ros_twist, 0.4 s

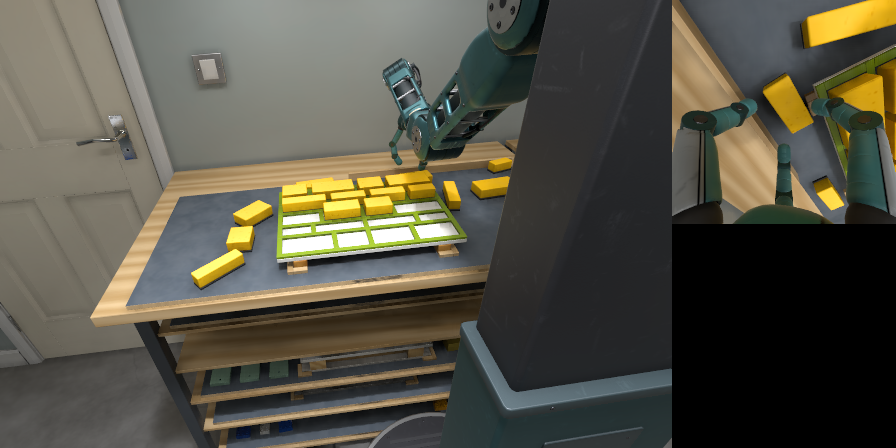R 591 -36 959, -12 -1 -99, -55 83 6, 73, tips 0 -45 153, 39 22 153, -39 22 153. Base. Camera -350 282 1404, 83 -7 -55, -12 -99 -5

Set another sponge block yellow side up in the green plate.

twist: {linear: {x: -0.002, y: -0.003, z: -0.042}, angular: {x: 0.00, y: 0.00, z: 0.00}}
gripper: {position: 0.073}
thumb: {thumb_x: 0.000, thumb_y: 0.000, thumb_z: 0.000}
index: {index_x: 0.000, index_y: 0.000, index_z: 0.000}
middle: {middle_x: 0.000, middle_y: 0.000, middle_z: 0.000}
cmd_vel: {linear: {x: 0.000, y: 0.000}, angular: {z: 0.000}}
